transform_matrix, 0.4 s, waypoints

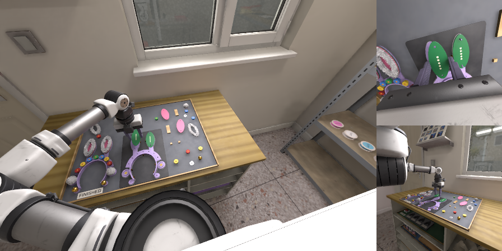R 699 128 61, 1 -1 -100, -2 -100 1, 44. Base. Camera 245 -20 599, 63 -17 -75, -26 -96 0
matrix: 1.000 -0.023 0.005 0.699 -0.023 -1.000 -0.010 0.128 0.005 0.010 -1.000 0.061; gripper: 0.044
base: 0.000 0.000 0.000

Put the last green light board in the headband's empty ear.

matrix: 1.000 -0.009 -0.003 0.695 -0.009 -1.000 -0.008 0.144 -0.003 0.008 -1.000 0.053; gripper: 0.035
